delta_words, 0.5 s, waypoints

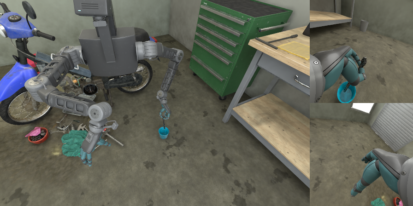R -262 686 338, 10 100 1, -63 7 -78, 96, tips 15 -12 123, 21 106 124, 4 106 125, -13 107 122. L 68 1063 839, -41 69 -60, -84 -3 53, 0, tips 19 -35 106, 19 -55 108, 7 -45 63, -10 -43 56. Base. Camera 1370, 0 72 70, 100 0 0

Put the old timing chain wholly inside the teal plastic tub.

R right 0 L right 11 down 44 away 11 tipnear 4 ccw 4 tipleft 2 close 1t501495498i501506497m500500500r500500500 B500500500
